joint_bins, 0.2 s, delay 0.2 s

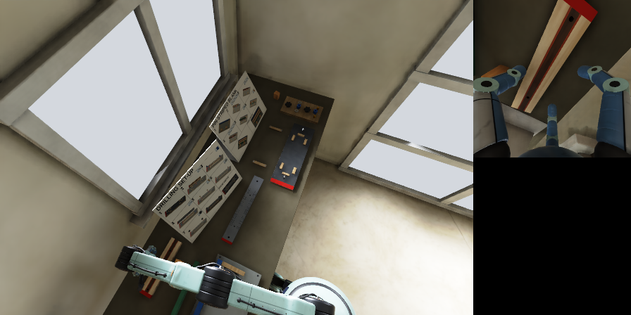R joints -9 49 54 -2 69 12, 631 98 62, -1 0 -100, 100 -4 -1, 92, tips 0 -54 147, 46 27 147, -46 27 147. Torso joints 249. Base. Camera 223 14 1238, 22 -42 -88, -91 -41 -3

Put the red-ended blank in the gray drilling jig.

128 132 132 128 120 128 165 128 128 128 128 128 128 128 128 128 128 128 128 128
